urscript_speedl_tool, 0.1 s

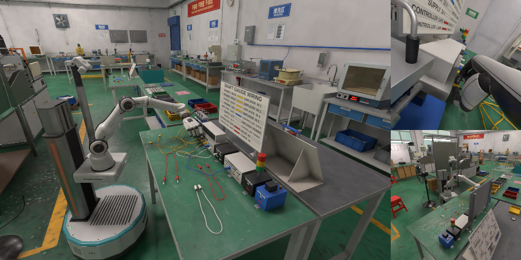R 37 698 1336, 34 93 -16, 37 -29 -88, 0, tips 22 52 155, 25 81 158, 9 64 89, -15 61 79, -31 59 72. Base. Camera 1554, 0 42 91, 100 0 0

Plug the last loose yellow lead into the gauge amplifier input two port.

speedl(in_tool([0.000, 0.000, 0.000, 0.00, 0.00, 0.00]), a=5)
rq_move(248)
set_thumb([0.002, -0.024, 0.000])
set_index([-0.007, 0.028, -0.004])
set_middle([0.000, -0.001, 0.012])
set_ring([0.002, -0.007, 0.012])
set_little([0.000, 0.000, 0.000])
set_base([0.000, 0.000, 0.00])
